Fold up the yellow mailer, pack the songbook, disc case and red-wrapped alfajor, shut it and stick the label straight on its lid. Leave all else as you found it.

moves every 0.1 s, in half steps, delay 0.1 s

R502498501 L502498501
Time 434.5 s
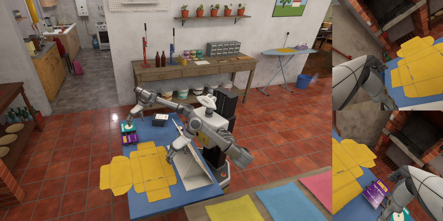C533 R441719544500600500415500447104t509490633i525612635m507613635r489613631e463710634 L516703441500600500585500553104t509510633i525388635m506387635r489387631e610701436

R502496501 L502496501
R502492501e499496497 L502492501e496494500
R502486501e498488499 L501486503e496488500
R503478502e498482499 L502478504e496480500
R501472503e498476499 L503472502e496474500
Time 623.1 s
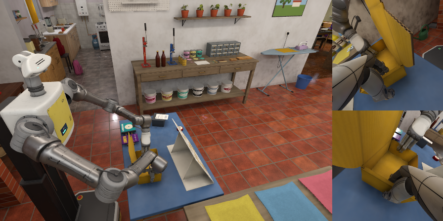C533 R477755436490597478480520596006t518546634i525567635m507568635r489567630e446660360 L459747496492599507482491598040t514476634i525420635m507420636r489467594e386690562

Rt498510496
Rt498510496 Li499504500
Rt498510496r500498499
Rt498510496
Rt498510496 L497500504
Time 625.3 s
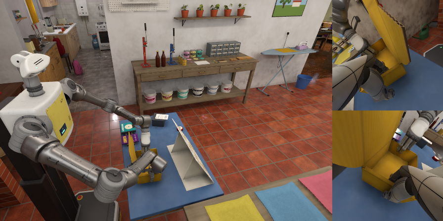C533 R477755436490597478480520596005t518547634i525568636m506569635r489568630e446660361 L459749496495600506483493598039t514476634i525420635m507420636r489468591e385691561

Rt498509497
Rt498511496i499488497m500495499 L494524511
Rt499521490i498483494m500492497r500497499 L494516513
Rt500526487i497480492m500490496r500496499 L494506515r500499501
Rt500526487i497479492 L494500517
Rt500526487 L493494519m500505499
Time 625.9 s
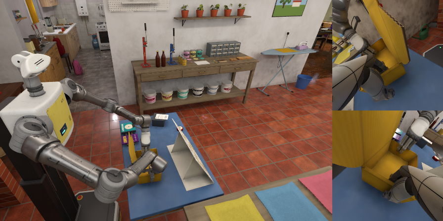C533 R477755436490597478480519596004t518548633i525568635m507568635r489568630e446660361 L459748497493600507483492598043t514476634i526417636m506417636r489467591e385691562

Rt500525487 L493494519503500505500m500506499
Rt499525488 L494496517506500503500
Rt499525488 L494500511
Rt499524488 L497504510506500501500
Rt499524488 L497510508508500503500
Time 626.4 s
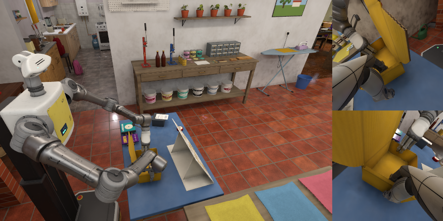C533 R477755437490597479479519596004t518548633i525568636m507569635r489568630e446660361 L458748499492599509483490598047t514476634i526413636m506413637r489467591e386690563

Rt499524488 L497514508508500503500
Rt499524488 L497516508508500501500
Rt499524488 L497518510508500501500r500500501
Rt499524488 L497518510508500503500
Rt499524488
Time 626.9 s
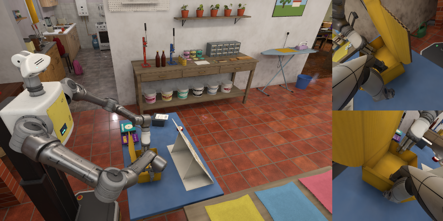C533 R477755437490597479480519596004t518548633i525568636m507569635r489568630e446660361 L458748498492599512483487598046t514476634i526414636m507414636r489469590e387690562

Rt499524488 Lr500499501
Rt499524488
Rt499524488 L494518511
Rt499524489 L494520511
Rt498523489 L494524511509498505500
Rt498523489 L494528511r500499501
Rt498523489 L494532511511498508500
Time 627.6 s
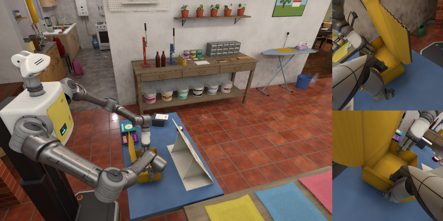C533 R477755437490597479480519596004t518548633i525568636m507569635r489568630e446660361 L458749498493599513483486598045t514476634i526415636m507415636r489469589e387690562

Rt498523489i497478491r500495498 L494532513
Rt498523489
Rt498523489 L494532515
Rt498523489m499489496r500496499 Lr500499502
R500500500500500500500t498523489
Rt498523489
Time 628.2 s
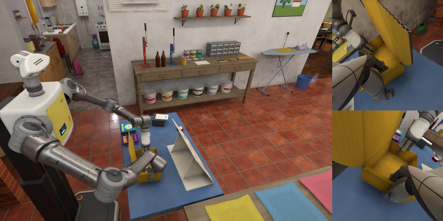C533 R477754437490597479480519596004t518548633i525568635m506568635r489568630e446660361 L459749498494599515483484597043t514476634i526416636m507416636r489471586e387690561

Rt498524488i497479492m500490496
Rt498524488
R500500502500500500500t498524488 Lr500498502
Rt498524488
Rt498525488
Rt498525488
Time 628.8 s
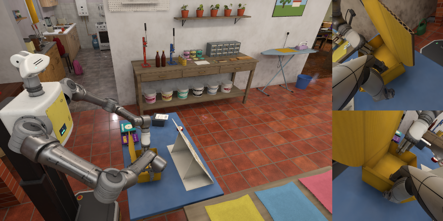C533 R476754437490597480480518596004t518547633i525567635m507567634r489567630e445661361 L459749498494599515483484597042t514476634i526417636m507417636r489472584e387690561

Rt498525488
R500500502t498525488 Lr500499502
Rt498525488
R500500502500500500500t498525488
Rt498525488
Rt498517493i498487496m500494498r500498499 L494528515505498509500i499505500
Rt499504498i500497499m500499499r500499500 L494522511501498508500
Rt500499500i500501500m500501500r500501500 L495514507497498508500
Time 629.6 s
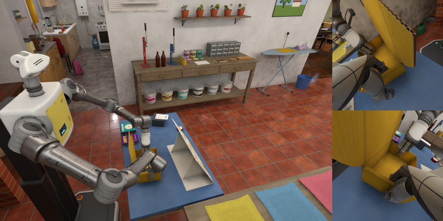C533 R476754437490597480480517596005t518546634i525567635m507568635r489567630e445661361 L459749498494599515483484597042t514476634i526418636m507418636r489472583e387690561

L495510505497498508500
Rt500499500i500501500m500501500r500501500 L495506503497498506500
Rm500501500r500502500
R497496504498500500500t500497500i500503500m500504500r500504500 L495506503501498504500
R491494509492498497500t498489500i500507500m500508500r500508500
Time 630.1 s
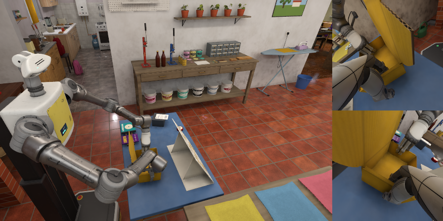C533 R477754438490597480480518596011t517543634i525570636m507571635r489570630e446660361 L459749497492599512482487598041t514476634i525419636m506419636r489472584e387690562

R484488514491496495500t498485500i499510499m500511500r500509501
R478478515487496492500i499509499m500506500r500506501
R476470511485498492500r500502501
R473468506485498492500i500501500r500499500
R473470504487498492500t500499500i500497500r500498500
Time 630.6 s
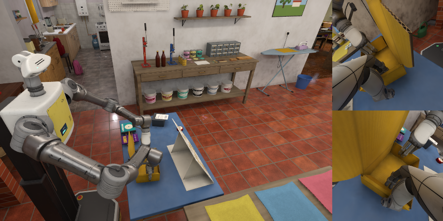C533 R472748440497595468479531593037t515529634i525582635m507581635r489578631e448655362 L459749498492599512482487598040t514476634i525420636m506420636r489472584e387690562

R480474501489500494500i500495500m500498500r500497500
R486480500491500495500t500499500i500500501m499500500r500498500
R492488501t500499500i500498500m500501500r500498500 Li500501499
Rt500499500i500496500
Li500501500
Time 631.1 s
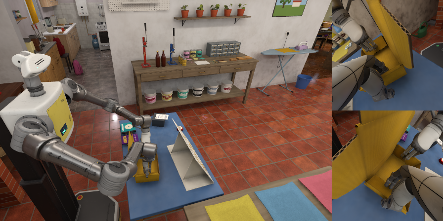C533 R469744440501593462480537591037t515526634i525577635m507581635r489575631e449652362 L459749498492599512482487598039t514475634i525421635m506420636r489472584e387690562

Rt500503500i500499500m500499500 Lr500499502
Rt502521495i499490498m500494499
Rt504537486i498480494m499489497
R498502498t505540482i498478493m499489497
Rt502526488i499488496m500495498 Li500502500m500501500
Rt500515495i500491498m500497500r500496500 Lm500501500
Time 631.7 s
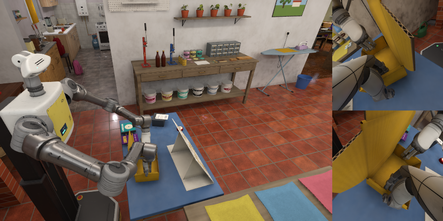C533 R469744439500593462480537591009t518543630i523566633m506570632r489575631e449652362 L458749498492599512482487597038t514475634i525422636m506422635r489473583e387690562

Rt498506499i500496500m500501502
Rt497500500i500499500m500503502
Rt497497501i500502501m500505502
Rr500490500
Rr499483493
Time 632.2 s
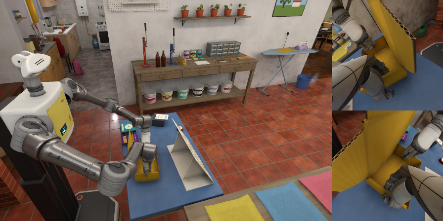C533 R469744440500593462480537591016t517538632i524568634m506573634r489570631e449652362 L458749498492599512482487597036t514475634i525423636m506423636r489473583e387690562

Rt501502500r499483493
Rr500483492
Rt500502500r501484491
R501500496r501484491
Rr501485490
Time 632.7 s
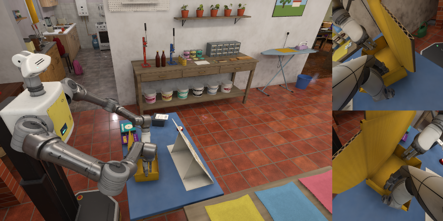C533 R469744441501593462479537591020t516535634i524569635m506574635r488555626e449652362 L458749498492599512482487597036t514475634i525423636m506423636r489472584e387690562

Rr502485490
hold
hold
hold
hold
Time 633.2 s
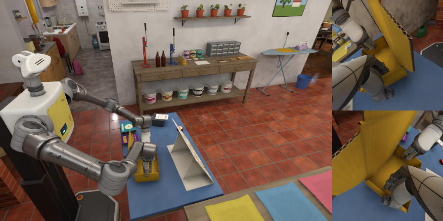C533 R469744441501593462479537591022t516533634i524569635m506574635r488551623e449652363 L459749498492599512482487598037t514475634i525423636m506422636r489472584e387690562

R498496502490510499500
R497490510480514497500
R496488514480510497500
R496490514484506496500t502509498r501492495
R495496509t502509498r500494495
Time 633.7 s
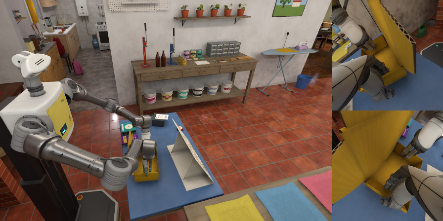C533 R468742442499588452485547587023t516532634i524569635m506574635r489542617e452650369 L459749498492599512482487597037t514475634i525423636m506422636r489472584e387690562

R495498503498500500500
R494498501r500498498
hold
R496500501
hold
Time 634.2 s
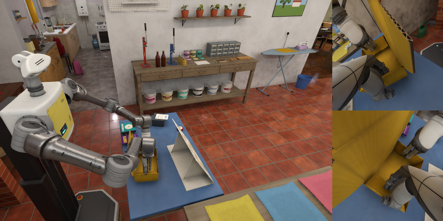C533 R467742443500587450485549586022t516533634i524569635m506574635r489538614e452650370 L459749498492599512482487597037t514475634i525423636m506423636r489472584e387690562

hold
R493502493502502500500
R488506486504504501500
R490512482512504502500
R494516483520502503500e485512460
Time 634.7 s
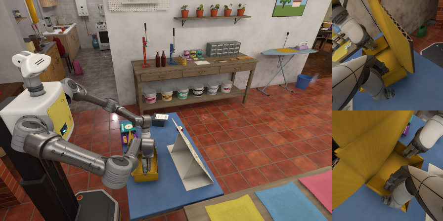C533 R466743441499588452487548587021t516534634i524569635m506574635r489538614e450651366 L458749498492599512482487597037t514475634i525423636m506423636r489472584e387690562

R497520481528502504500e479516449 L495508503
R499518482532502504500 L495508505
R501514478532502504500t501503499r500499500 L495508507
R502516472528502504500r500500501 L497510508
R500518468524502503500t501503499 L497512510m500502499
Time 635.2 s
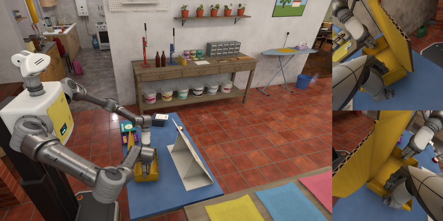C533 R466745439496597476487524596020t516536633i524570635m506574635r489536610e445654352 L458749498492599512482487598038t514475634i525422636m506421636r489471585e387690562

R501520466520504505500 L496512512m500503499
R501522466511504506500 L496512512
R501524466 L496514512m500505499
R500526470 Li499504499
Li500503499m500504499
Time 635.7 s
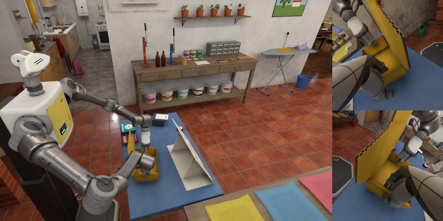C533 R467744437496599489487510599023t517538633i525576636m506578636r489539612e441655346 L458749499493599511483488598040t514475634i525420636m507419636r489471586e386690562

R502500498500500500500 L502500498500500500500
hold
R501502496r500498499 L500500498
Rr500498498 Li499502500m500503500r500499501
Rr500496496 Lm500502500
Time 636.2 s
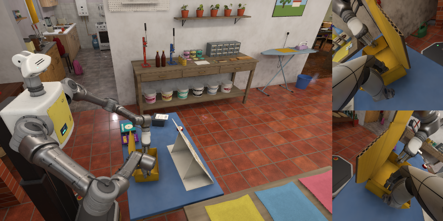C533 R467744437497599490486510599020t517538633i525574636m506575635r489537612e441655346 L459749499493599511483488598039t514475634i526421635m507420636r489471586e386690562

Rr500495494 Lm500503500
R497506494r500495494 L498502502502500502500
R496516485495502503500 L495508507503498505500
R495524477493504505500r500498498 L492512511503498505500
R495518477 L492514513503498505500
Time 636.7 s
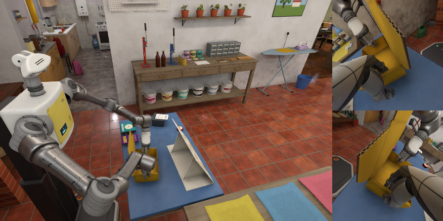C533 R467746436495599488487511599020t517538633i524573636m506575635r489530605e441656346 L458749499492599512482487598040t514475634i525420636m507418636r489470586e386689562

R499512482r500499499 L492516513m500505499
R498516486496500499500r500498497 L494516513
R498520488494500499500
R498524488492500501500r500497496
R500528488492500501500r499497495
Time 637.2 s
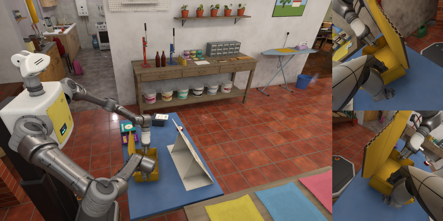C533 R466748434495599487488512599023t517538633i525578636m506578635r489527600e441656346 L458749499492599511482487598042t514475634i525418636m507417636r489470587e386689563

R500532488490500501500
R498532488
R498532486490500503500
R498534484
hold
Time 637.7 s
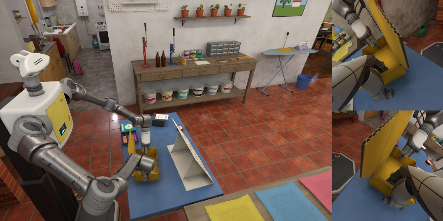C533 R467749435497599483488516598022t517538633i525576636m506577635r488521591e441657348 L458749499492599511482487598042t514475634i525418636m507416636r489470587e386689562

hold
R495514489499502508500 L498506502503508505500
R496498497503502508500 L499498494503516505500
R495488509505502507500 L500488484501512504500m500506499
R494476517503502505500 L499476480498504502500m500503499
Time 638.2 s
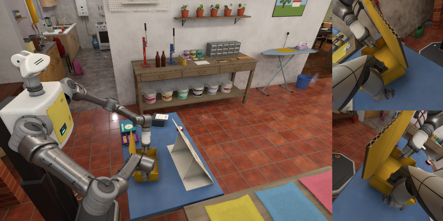C533 R467749436496599486488514598021t517538633i525574636m506576635r488522592e441657347 L459749499492599513489487598040t514475634i525419636m507419636r489471586e389689562

R492456515506500503500 L496456483494500501500m500502499
R495440507508500503500e506466489 L497440494492500499500m500501500
R503432496512500502500 L501430504490500499500
R513434482514502502500 L510434518488498500500
R529452452518510499500 L523452552490496503500
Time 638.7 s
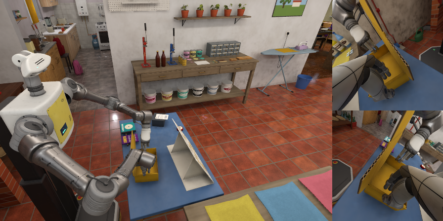C533 R467736437494600493488506599017t517538633i524569635m506574635r488524595e441650341 L459735497492600506489493599037t514475634i525422635m507423635r489470586e390684566

R543474425523520495500 L529474585494492503500
R538484412523524493500 L504486600497490504500
R523484418525524493500 L469490595497490504500
R503482438525524493500e444496438 L432492579498490502500
R490484454525524493500e447496446 L408496564498490502500
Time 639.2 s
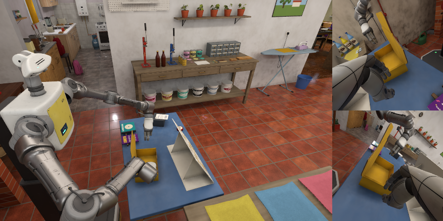C533 R476729420499599515506485599017t517538633i524569635m506574635r488524595e426647322 L459729518490599500482498598037t514475634i524422635m507423635r489470586e379678578

R483484463523524493500 L398498554497492504500
R477486464523524493500 L396498550497492506500
R472484466525524493500 L398500548497492504500
R470484466525524493500 L403506545497492504500
R470484468525524493500 L425528534
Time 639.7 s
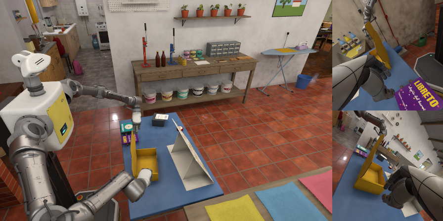C533 R471724411511593535526463589017t517538633i524569635m506574635r488524595e410645309 L432729532488599497474500596037t514475634i524422635m507423635r489470586e351671590

R472486470523522493500 L450548523499498504500
R483492479515514496500 L476540511
hold
L500502500500500500500
hold
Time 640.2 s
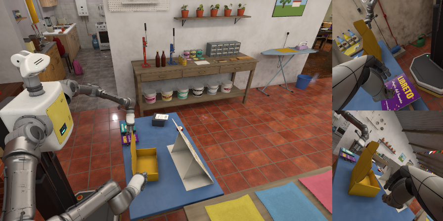C533 R467721406520587545535451580017t517538633i524569635m506574635r488524595e400648304 L423736536486599496472500596037t514475634i524422635m507423635r489470586e345671590

hold
hold
R496496501 L496498499
R495496503
hold
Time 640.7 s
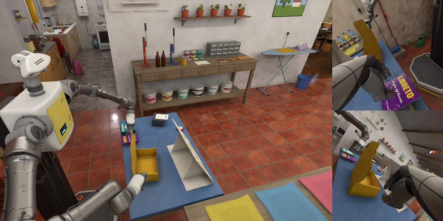C533 R467721406519587545535451580017t517538633i524569635m506574635r488524595e401647304 L423736536486599496472500596037t514475634i524422635m507423635r489470586e345671590

hold
hold
L496498499
Lt499505501i501493500m500498500
Lt496523501i501472497m500482499r500493512
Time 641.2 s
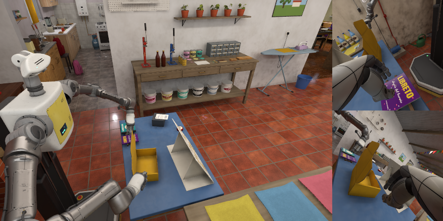C533 R467721406519587545535451580017t517538633i524569635m506574635r488524595e401647304 L423736536486599496472500596039t514476634i525421635m507422635r489470586e345671590

Lt493543495i500456490m500458492r499464534
Lt493552483i500447478m500446481r499423535
Lt495539482i499464481m500455479r500403509
Lt498521486i500481486m500476485r501426488
Lm500491493r501466485
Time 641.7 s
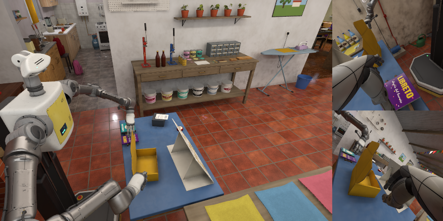C533 R467721406519587545535451580017t517538633i524569635m506574635r488524595e401647304 L423736536486599496472500596104t506535619i525360614m507360615r488369617e345671590

Lt500504495r500488491
hold
Lt500497503i500501501m500501501r500499500
L498506500t501490510i500504505m500505505r500505505
L498516500t501489510i500508508m500508508r500508509
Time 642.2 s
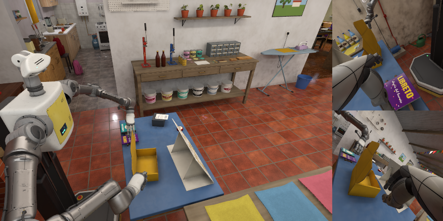C533 R467721406519587545535451580017t517538633i524569635m506574635r488524595e401647304 L423736536486599496472500596104t506537618i525359612m507358613r489358609e345671590

L498522500t501490505i500510509m500510509r500510510
L498522502t501493502i500511509m500510509r500511509
L500522502t501490503i500511508m500511508r500511508
L500522500t501493503i500511508m500511508r500511508
L498522498t500497501m500505504r500505503
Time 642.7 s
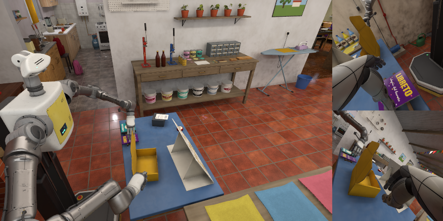C533 R467721406519587545535451580017t517538633i524569635m506574635r488524595e401647304 L423743537486599496472500596104t508519628i525376627m507376628r489376625e345674588

L496520499m500505503r500505503
L498514500t500499499i500503502m500503502
Lt499506497m500503501
Lt499490503i500510504m500506502
Lt500498501i500501500m500501500
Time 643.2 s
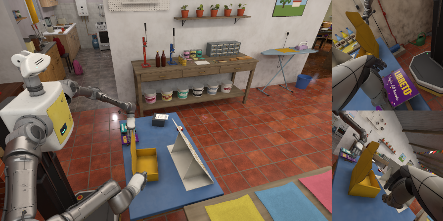C533 R467721406519587545535451580017t517538633i524569635m506574635r488524595e401647304 L423746536486599496472500596104t508518629i525383632m507382632r489381628e345676587

Lt500488503i500505501m500503500
Lt500503499i500495498m500498499
Lm500498500
L500498502i500496499
hold
